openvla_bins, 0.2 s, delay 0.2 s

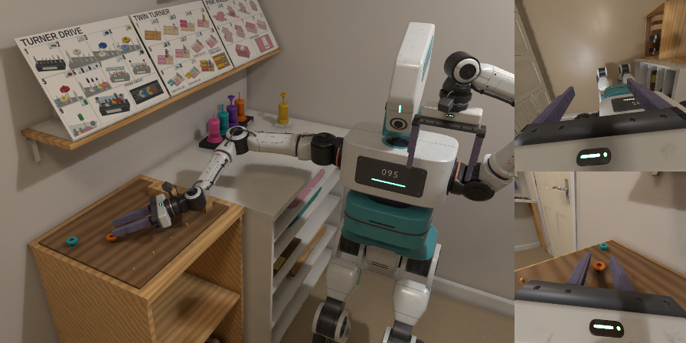R -439 174 1376, -94 34 -9, -25 -46 85, 45. L 457 -7 1110, -1 88 48, -89 -22 40, 128. Base. Camera 876, 0 -88 -48

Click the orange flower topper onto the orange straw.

124 135 131 128 128 128 90 128 128 128 128 128 128 255 128 128 128
